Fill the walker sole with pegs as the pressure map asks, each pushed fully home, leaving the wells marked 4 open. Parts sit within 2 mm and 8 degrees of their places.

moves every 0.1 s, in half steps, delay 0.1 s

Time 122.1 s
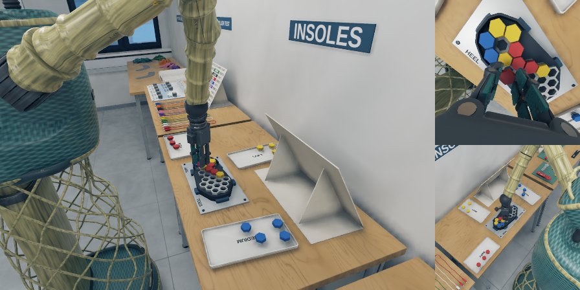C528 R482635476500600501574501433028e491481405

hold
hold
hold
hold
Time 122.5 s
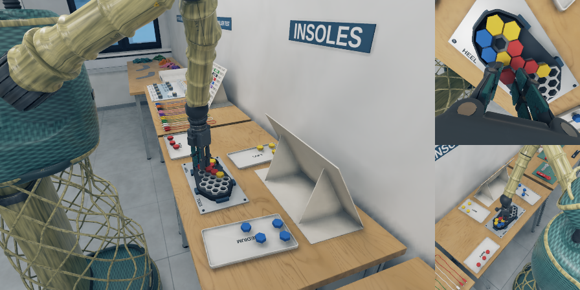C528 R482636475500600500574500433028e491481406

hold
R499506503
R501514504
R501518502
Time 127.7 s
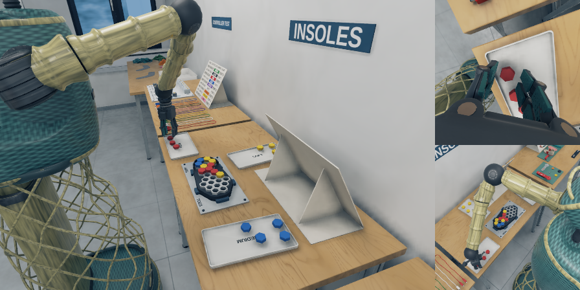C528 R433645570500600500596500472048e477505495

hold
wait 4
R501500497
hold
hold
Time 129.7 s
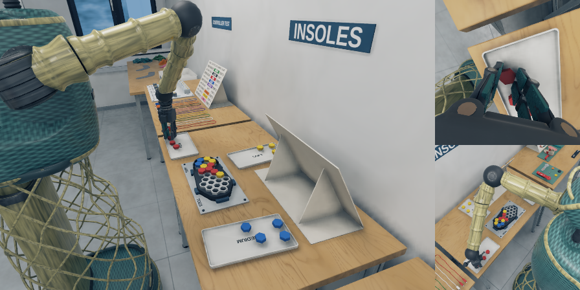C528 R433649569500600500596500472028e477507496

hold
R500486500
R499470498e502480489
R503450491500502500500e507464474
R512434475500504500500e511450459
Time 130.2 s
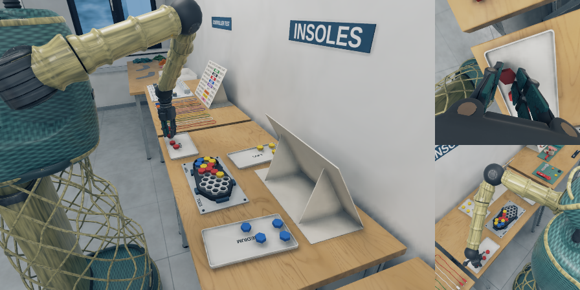C528 R433645569500600500596500472028e477505495

R528436452500508500500e521444438
R540454427500512500500e526450427
R549476412498512501500e529460421
R550490409498512501500e529470421
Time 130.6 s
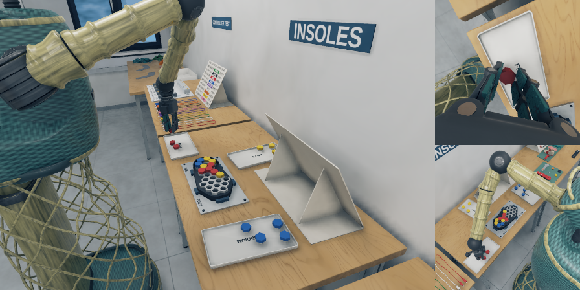C528 R440633557500600501594500466028e481493483

R550496409500512500500e527478422
R549498407499512498500e524480421
R550500406497512499500
R552500408498512501500
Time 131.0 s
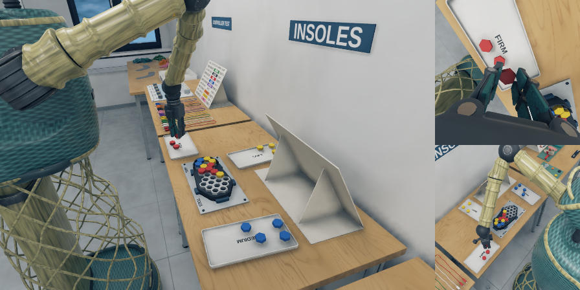C528 R451632536500600501590500457028e487487465

R552500408498510501500e519484413
R550500406499510498500e516488412
R552500408499512498500e513488412
R550500409498512501500e509490410
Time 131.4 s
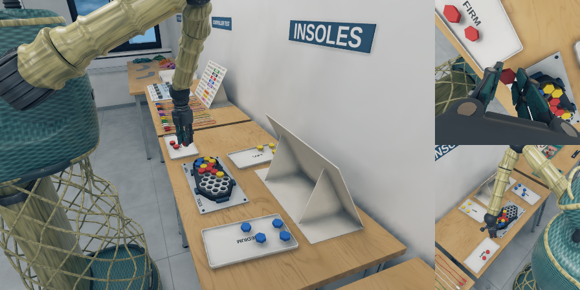C528 R463632516500600501587500450028e491483445

R550500409498512501500e505490410
R549500407499512498500e501490408
R550500409499512498500e498492407
R550502409498512501500e495494410
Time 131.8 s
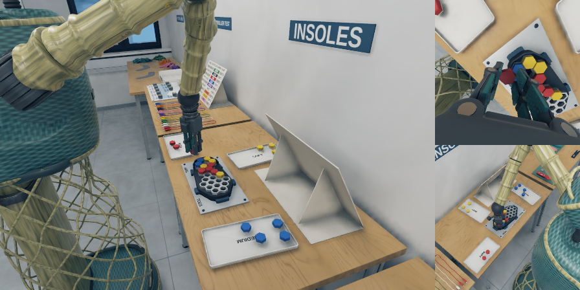C528 R474632495500600501581500442028e492481424

R549502412498512501500e492496412
R545504417499510498500e491500417
R537508430499508498500e492504433
R529510447497508499500e495506453
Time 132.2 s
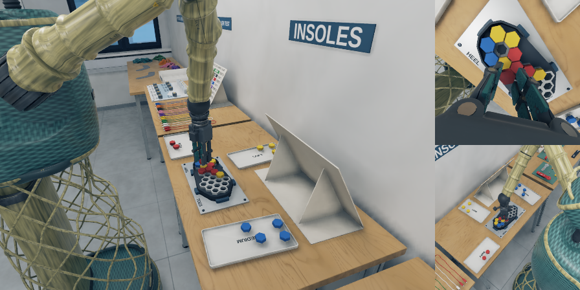C528 R485633476500600501576500435028e491481404

R518514469e500508478
R507516488500502500500e503508498
R502510499e503504505
R500502500e501502502
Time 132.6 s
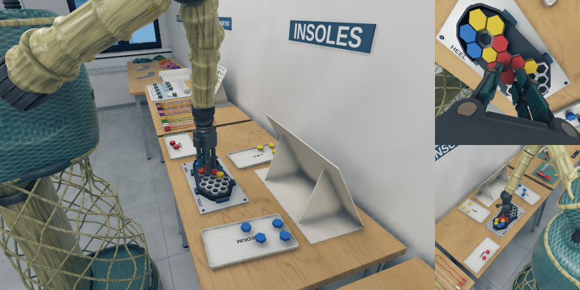C528 R488636470500600500574501433028e491483397

hold
hold
hold
hold
hold
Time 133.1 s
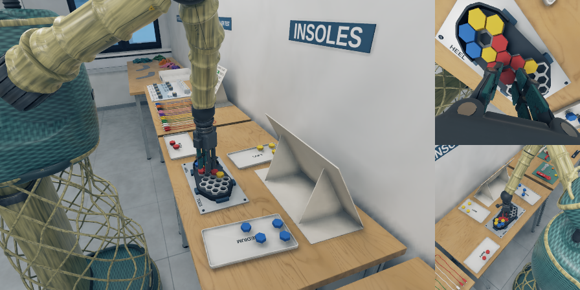C528 R488636470500600500574500433028e491483397

R498508501
R498516501
R499518503
R501516502
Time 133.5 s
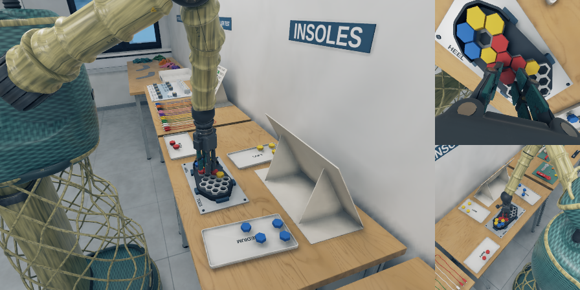C528 R488639470500600500574500433028e491484399

R500512500
R497508499
R498504501
R498502501499498498510
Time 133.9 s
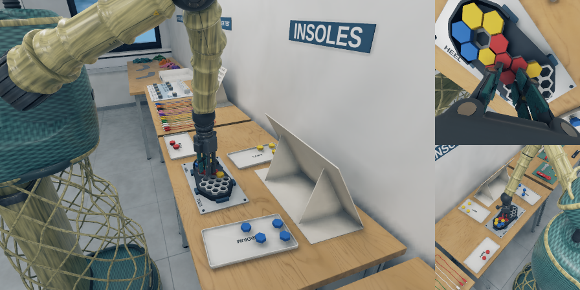C528 R488641470500600500574500433028e493486400

R500502500499498498508
R500502500500500500500
hold
R500500500
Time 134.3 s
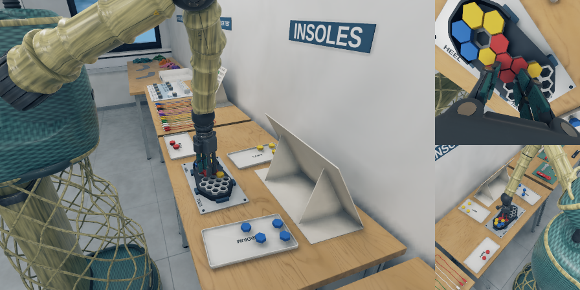C528 R488641470500600500575500433037e493486400

R501494502e498500494
R499488503498500501476
hold
hold
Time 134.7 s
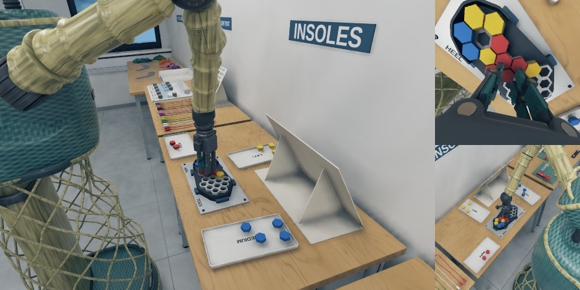C528 R488640471500600500575500434014e492486399

R500500500
R500500500
R500506500
R500512500
R500512500
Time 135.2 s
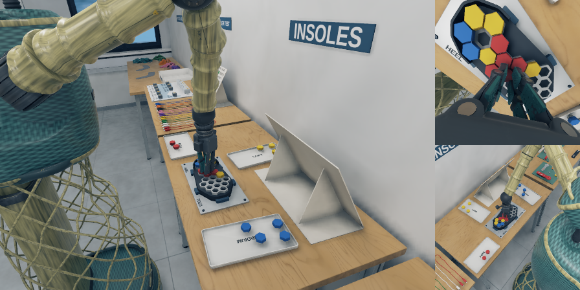C528 R488640470500600500575500433013e492486400

R498508501
R498508501
R498508501500500500500
hold
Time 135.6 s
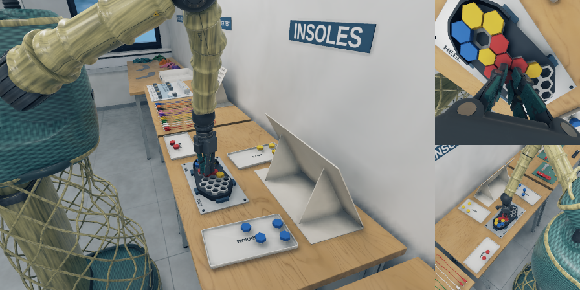C528 R488641470500600500575500433012e493486400

hold
R501494497
R504482492
R516472466500498500500e482480452
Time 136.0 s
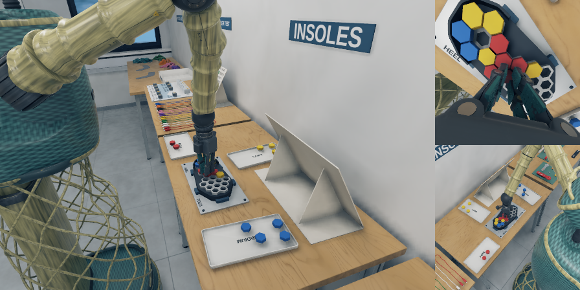C528 R488641470500600500575500433013e492486400

R529470435500496500535e474482421
R540480413500496500500e469490407
R547492404498494501500e468498406
R547498401498492501500e467504407
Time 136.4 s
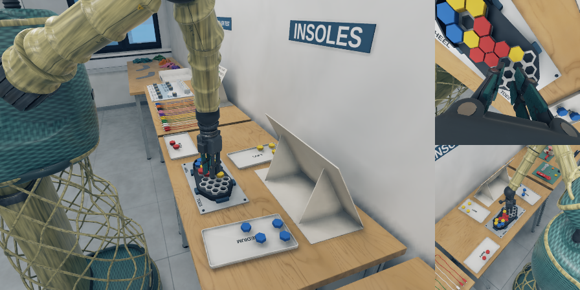C528 R494636458500600501576500435034e487482385

R547498401498492501500e464506411
R545498402500494500500e463510416
R547500401499494498500e462516417
R549502400499494498500e461518423
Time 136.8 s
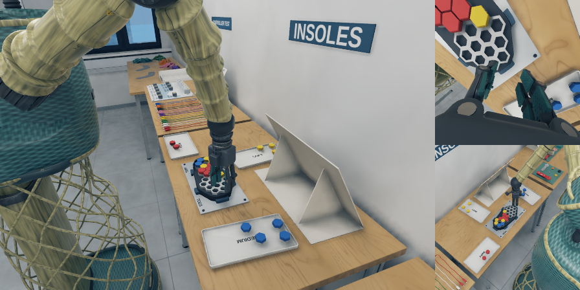C528 R505635436500600501580501439048e479484364

R548504403498492501500e462520429
R545510405498492501500e467526436
R542518412499494498500e473528448
R533530430499494498500e489532469
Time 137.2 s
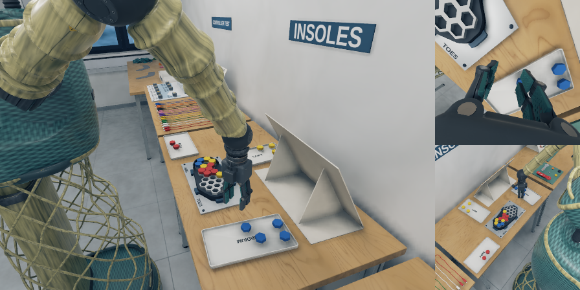C528 R516636414499600501583501444048e470490347

R522538454e502526489
R512534478497498499500e511520502
R502524496
R499510503
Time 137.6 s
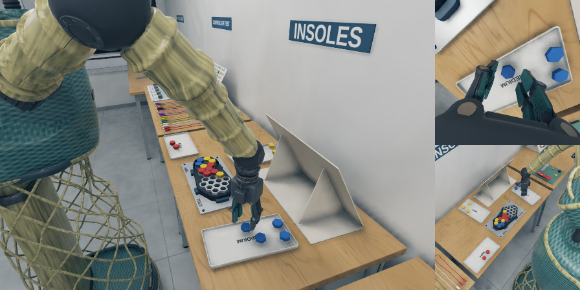C528 R521644402499600500585501447048e469496342

hold
hold
R498500501
hold
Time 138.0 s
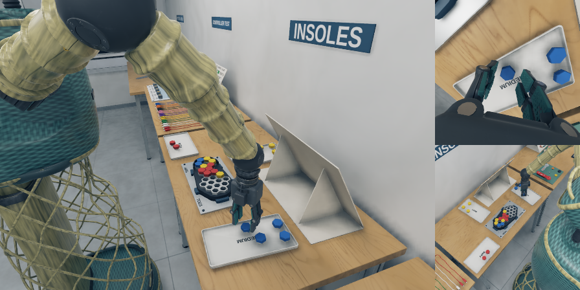C528 R521645402500600500585500447048e470496343

hold
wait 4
R499498503
hold
hold
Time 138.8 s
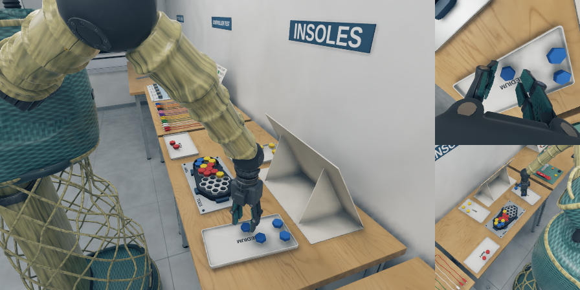C528 R521645403500600500585500447048e470496343

hold
R500506500500500500492
R501512502500498500500
R499514503
R498512501
